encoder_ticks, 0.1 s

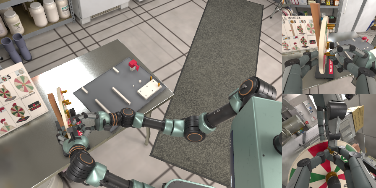R joints 23 -7 72 105 -30 -77, 733 -66 252, 83 50 26, 7 -54 84, 0, tips 0 -5 143, 12 14 148, -12 -1 143. L joints 46 -13 68 35 -73 42, 729 -37 272, 48 -73 -49, -83 -55 0, 52, tips 0 35 145, 12 -34 147, -12 -34 147. Torso joints 762. Base. Camera 438 333 1127, 6 -58 -81, -98 -20 8
2305,1968,2868,3246,1702,1176,0,0,-5,143,12,14,148,-12,-1,143,2571,1901,2825,2452,1218,2529,52,0,35,145,12,-34,147,-12,-34,147,762,0,0,2048

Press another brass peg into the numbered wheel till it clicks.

2305,1968,2867,3245,1703,1176,0,0,13,133,12,-9,138,-12,-10,139,2575,1894,2806,2447,1231,2524,52,0,35,145,12,-34,147,-12,-34,147,762,0,0,2048
